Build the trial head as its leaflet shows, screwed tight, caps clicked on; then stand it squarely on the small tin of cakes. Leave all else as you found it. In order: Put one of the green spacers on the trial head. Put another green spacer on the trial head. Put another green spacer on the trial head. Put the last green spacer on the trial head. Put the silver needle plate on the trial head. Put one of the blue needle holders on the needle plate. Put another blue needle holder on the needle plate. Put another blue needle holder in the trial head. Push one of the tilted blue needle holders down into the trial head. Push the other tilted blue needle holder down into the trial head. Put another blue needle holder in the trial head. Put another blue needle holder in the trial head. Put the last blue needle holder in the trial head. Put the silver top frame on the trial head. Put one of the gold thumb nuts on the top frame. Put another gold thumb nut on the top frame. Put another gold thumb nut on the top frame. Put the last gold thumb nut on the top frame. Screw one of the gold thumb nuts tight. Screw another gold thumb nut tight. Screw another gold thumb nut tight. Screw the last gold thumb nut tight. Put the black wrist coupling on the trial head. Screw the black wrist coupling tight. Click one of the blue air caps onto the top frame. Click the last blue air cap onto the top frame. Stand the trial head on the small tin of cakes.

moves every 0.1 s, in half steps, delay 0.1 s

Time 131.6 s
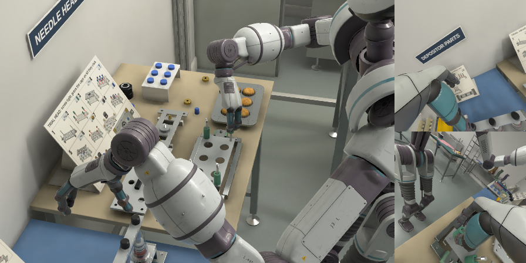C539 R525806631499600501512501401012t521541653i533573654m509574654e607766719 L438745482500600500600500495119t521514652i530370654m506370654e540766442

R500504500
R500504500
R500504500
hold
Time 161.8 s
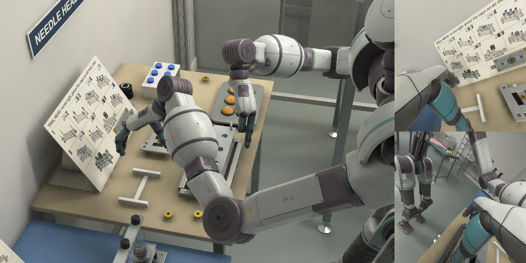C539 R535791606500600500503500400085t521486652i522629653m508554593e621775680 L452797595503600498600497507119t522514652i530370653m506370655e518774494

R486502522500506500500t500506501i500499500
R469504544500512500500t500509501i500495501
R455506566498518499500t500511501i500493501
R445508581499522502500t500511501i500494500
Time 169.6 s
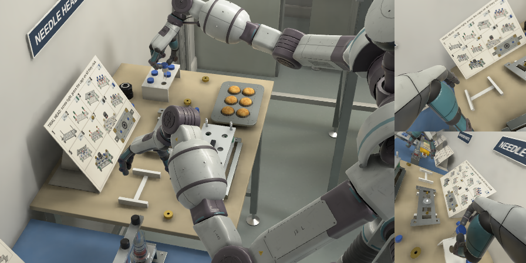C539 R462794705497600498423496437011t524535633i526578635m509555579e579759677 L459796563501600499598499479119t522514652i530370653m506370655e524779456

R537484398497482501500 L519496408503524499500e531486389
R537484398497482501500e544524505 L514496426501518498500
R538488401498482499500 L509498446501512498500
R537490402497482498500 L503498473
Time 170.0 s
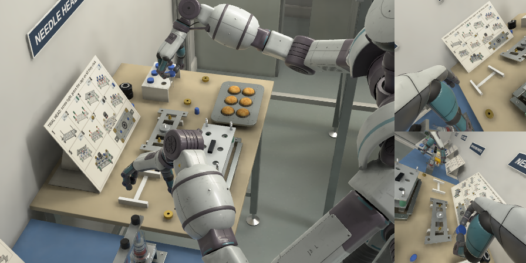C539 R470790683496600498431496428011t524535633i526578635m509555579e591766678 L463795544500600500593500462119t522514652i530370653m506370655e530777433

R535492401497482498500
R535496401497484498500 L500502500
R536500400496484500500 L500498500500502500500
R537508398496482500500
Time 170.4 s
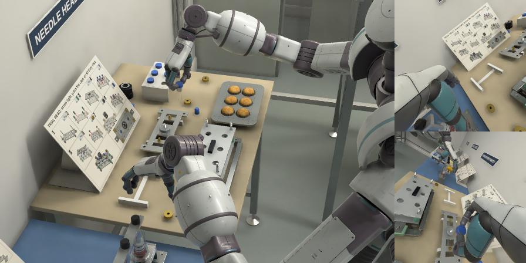C539 R478788662497600498441497420011t524535633i526578635m509555579e597770678 L464794540500600500592500460119t522514652i530370653m506370655e532777429

R537512398498482499500 L500500500500500500500
R537514398498482499500
R536514397498482499500
R535514399498482499500
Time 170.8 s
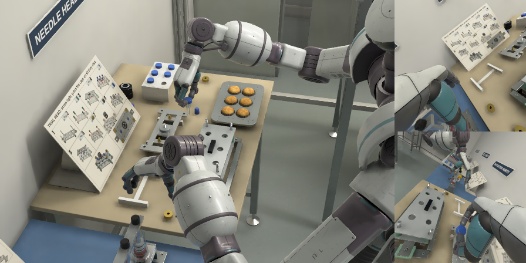C539 R487790639497600497452496413011t524535633i526578635m509555579e601775675 L464794540500600500591500459119t522514652i530370653m506370655e532777429

R535514401498484499500
R531512411497486498500
R528510423497486498500
R522508440498490499500
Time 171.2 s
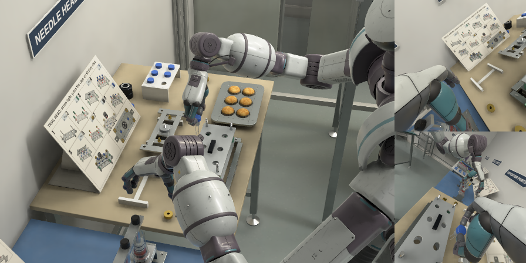C539 R494793621498600497461497408011t524535633i526578635m509555579e602780672 L464794540500600500591500459119t522514652i530370653m506370655e532777429

R514506457498492499500
R508504477 L500500500
hold
R500500500
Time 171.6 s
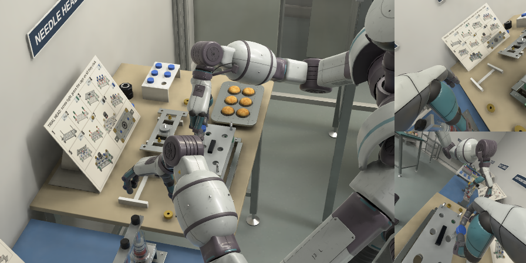C539 R498794609499600496468496405011t524535633i526578635m509555579e601782670 L464794540500600500591500459119t522514652i530370653m506370655e532777429

hold
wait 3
R502502501
R504504500
R504506500
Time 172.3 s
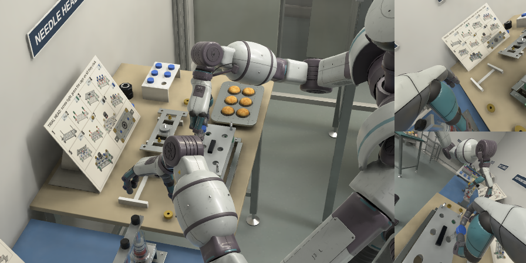C539 R499795609499600496468496405011t524535633i526578635m509555579e601783670 L464794540500600500591500459119t522514652i530370653m506370655e532777429

R504508500
R504510500
R503510499
R500510500
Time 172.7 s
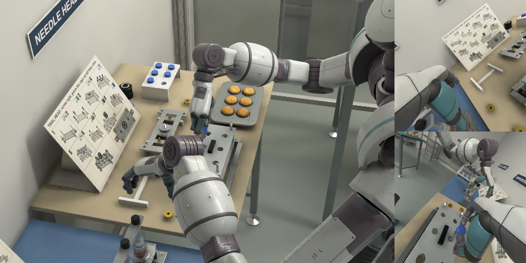C539 R499796609499600496468496405011t524535633i526578635m509555579e603783670 L464794540500600500591500459119t522514652i530370653m506370655e532777429

R500512500
R500512500
R500510500501500503500t502505498
R500508500
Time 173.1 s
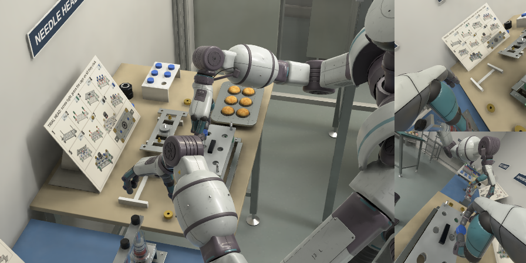C539 R499799609499600496468496405011t524535633i526578635m509555579e603784670 L464794540500600500591500459119t522514652i530370653m506370655e532777429

R500510500
R500512500
R500512500
R500510500e502508494
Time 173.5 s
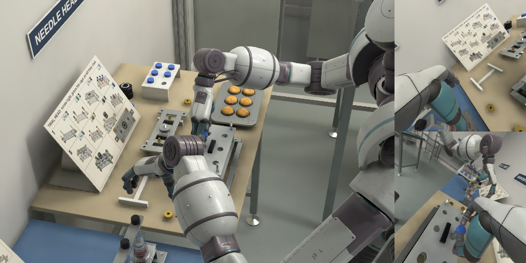C539 R499801609498600496468496405011t525535633i526578635m509555579e605784669 L464794540500600500591500459119t522514652i530370653m506370655e532777429

R500510500
R500510500
R500510500
R500510500
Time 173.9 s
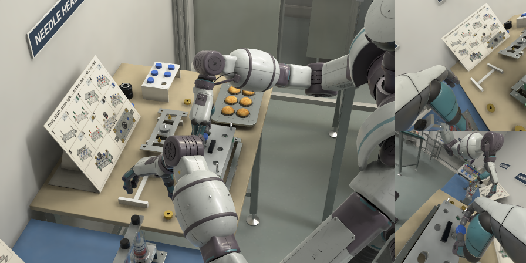C539 R499803609498600496468496405011t525535633i526578635m509555579e605786668 L464794540500600500591500459119t522514652i530370653m506370655e532777429

R500510500
R500508500
R500504500
hold
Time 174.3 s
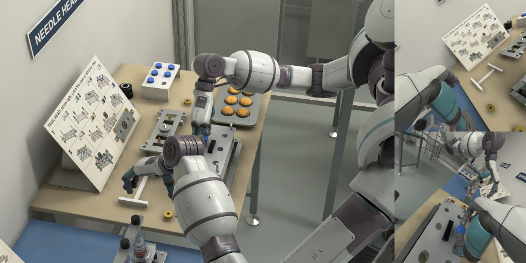C539 R499805609498600496468496405011t525535633i526578635m509555579e606786668 L464794540500600500591500459119t522514652i530370653m506370655e532777429

hold
R500502500
R499506502
R497510501
R498510499
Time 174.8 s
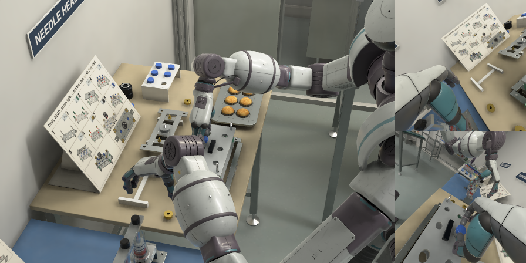C539 R499806609498600496468496405011t525535633i526578635m509555579e606786668 L464794540500600500591500459119t522514652i530370653m506370655e532777429

R500510500
R500510500
R500510500
R500510500
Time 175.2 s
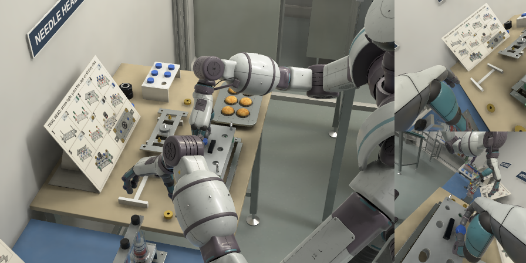C539 R499808609498600496468496405011t525535633i526578635m509555579e606787667 L464794540500600500591500459119t522514652i530370653m506370655e532777429

R500510500t499505498
R500510500
R500510500
R500510500
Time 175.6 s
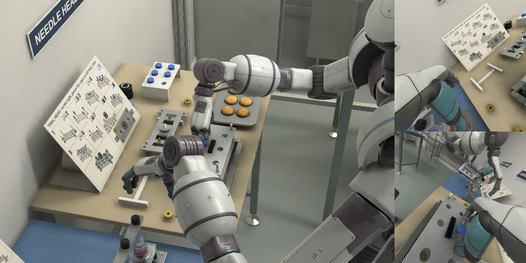C539 R499811609498600496468496405011t525536633i526578635m509555579e607788667 L464794540500600500591500459119t522514652i530370653m506370655e532777429

R500508500
hold
hold
hold
R500498500t500503499i500497499
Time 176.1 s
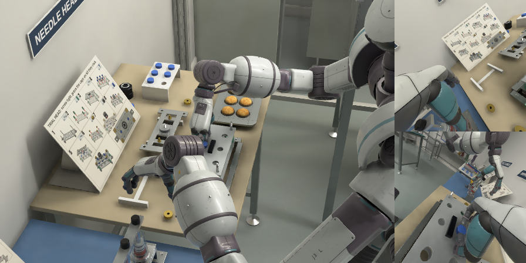C539 R499812609498600496468496405011t524536633i526578635m509555579e607788667 L464794540500600500591500459119t522514652i530370653m506370655e532777429

R500492500t500501500i500499500
R500472500t500499500i500501500
R498454506500502500500i500499500
R488452530501510498500i500500499
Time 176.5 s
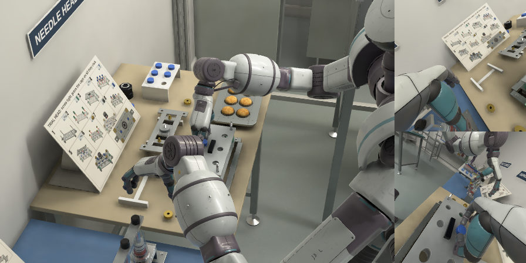C539 R499809609498600496468496405012t524535633i526580636m509555579e607787667 L464794540500600500591500459119t522514652i530370653m506370655e532777429

R474464555499518497500t500499500
R461480579498524499500t500496500i500504499
R454496594500530500500t500494500i499507500m500499506
R452500600500532500500t500497500m500500507e502490508
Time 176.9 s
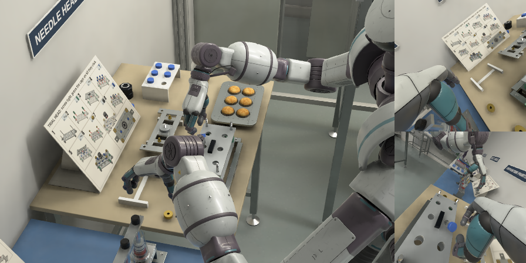C539 R492801622499600496454496411016t524532633i526582635m509555579e605783671 L464794540500600500591500459119t522514652i530370653m506370655e532777429

R452500600499532502500m500500507e498492506
R452498600501532503500m500500507e495488508
R452500600502532501500m500500506e490486508
R451500602502534501500m500500505e484486506
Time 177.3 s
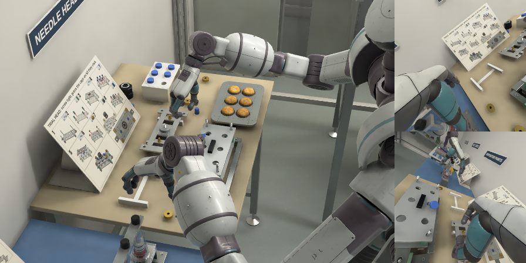C539 R482801644498600496435495425020t524530633i525586635m509555589e604780673 L464794540500600500591500459119t522514652i530370653m506370655e532777429

R451502602502534501500
R452502600503532502500
R450498599503532502500
R450498599502532501500
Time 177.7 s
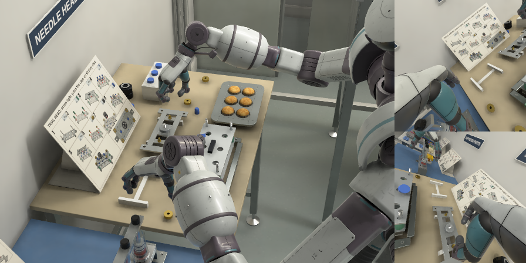C539 R471801666497600497418496443020t524530633i525586635m509555592e600777674 L464794540500600500591500459119t522514652i530370653m506370655e532777429

R450502599502532501500
R450502599503534499500
R450502599503534499500
R450500599503532502500
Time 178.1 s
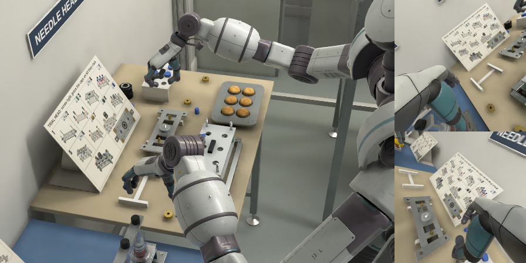C539 R460801687497600497407496464020t524530633i525586635m509555592e591773674 L464794540500600500591500459119t522514652i530370653m506370655e532777429

R451500597503532502500
R451500594503532502500
R455502588503530502500
R464502570504524500500
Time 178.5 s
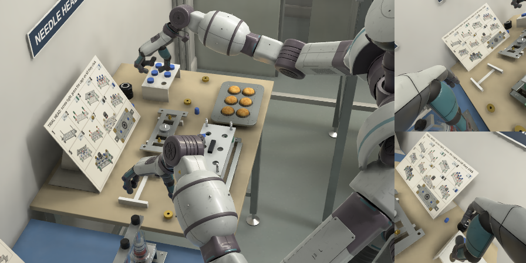C539 R449801709496600498401496487020t524530633i525586635m509555592e580766673 L464794540500600500591500459119t522514652i530370653m506370655e532777429

R473500549504516500500
R486500525504508500500
R496500507
hold
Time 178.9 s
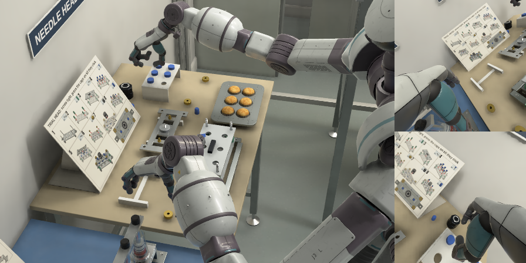C539 R445801718496600499400496497020t524530633i525586635m509555592e572761671 L464794540500600500591500459119t522514652i530370653m506370655e532777429

hold
hold
hold
hold
R502522501
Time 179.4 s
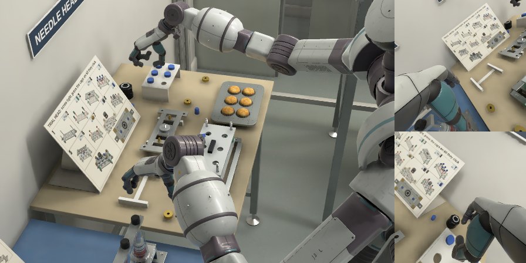C539 R445801718496600500400496497020t524530633i525586635m509555592e572761671 L464794540500600500591500459119t522514652i530370653m506370655e532777429

R502546501
R502566501
R501568503
R501560503
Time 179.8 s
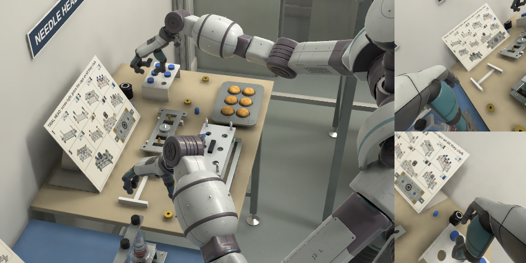C539 R445811718496600500400496497020t524530633i525586635m509555592e572763670 L464794540500600500591500459119t522514652i530370653m506370655e532777429

R502544501
R502522501
hold
hold
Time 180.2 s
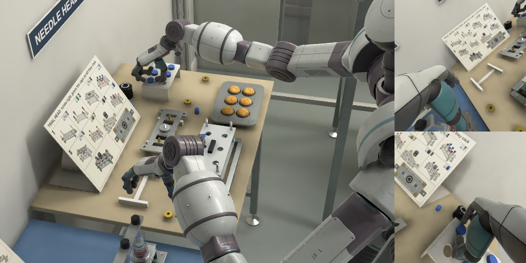C539 R445819718496600500400496497020t524530633i525586635m509555592e571766668 L464794540500600500591500459119t522514652i530370653m506370655e532777429

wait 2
R500502500
Rt500502500i500498500
Rt500505500i501495500
hold
Ri501495500
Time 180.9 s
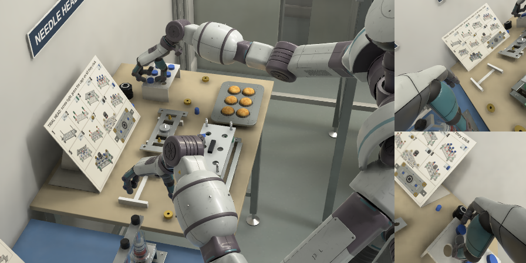C539 R446819718496600500400496497017t524532633i525584635m509555592e572766668 L464794540500600500591500459119t522514652i530370653m506370655e532777429

Ri500495500
Rt500501500i500498500
R500504500t500498500
Rt500501499i500498499m500500496
hold
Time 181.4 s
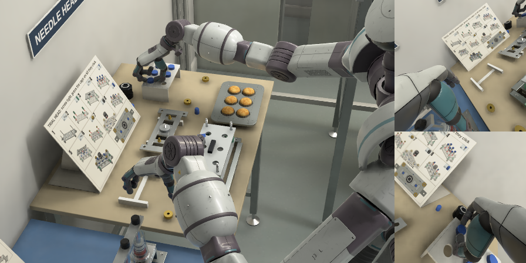C539 R445819718496600500400496497013t524534633i526580635m509555592e572766668 L464794540500600500591500459119t522514652i530370653m506370655e532777429

R499502502t500503500i500497499m500500496
Rm500500496
R500502500i500496499m500500496
Rm500500496
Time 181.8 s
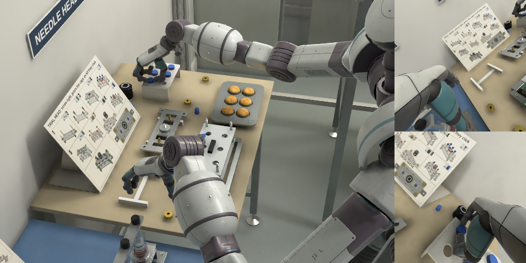C539 R445819719496600500400496497012t524535633i526579635m509555587e571766668 L464794540500600500591500459119t522514652i530370653m506370655e532777429

Ri501496499m500500496
hold
hold
R500498500
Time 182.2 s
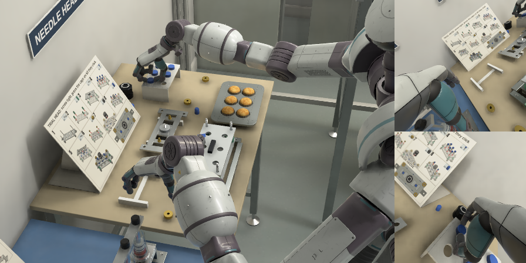C539 R445819718496600500400496497011t524535633i526579635m509555582e571766668 L464794540500600500591500459119t522514652i530370653m506370655e532777429

R500492500
R499484502499500502500
R499478502
R500484500
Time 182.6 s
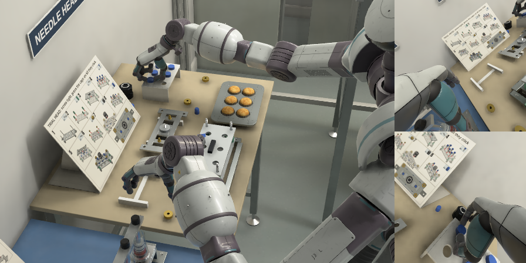C539 R445818718496600500400496497012t524535633i527579635m509555582e572766668 L464794540500600500591500459119t522514652i530370653m506370655e532777429

hold
hold
hold
R500478500t501504499m500500499
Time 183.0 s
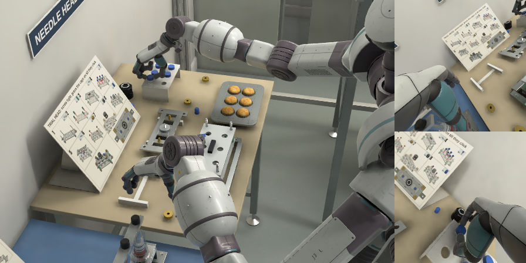C539 R445816718496600500400496497012t524535633i527579635m509555582e572765668 L464794540500600500591500459119t522514652i530370653m506370655e532777429

R500454500t501505498i500495498m500501498
R503432499m500501498
R505426492t501506498i501494498
R511430476m500500499
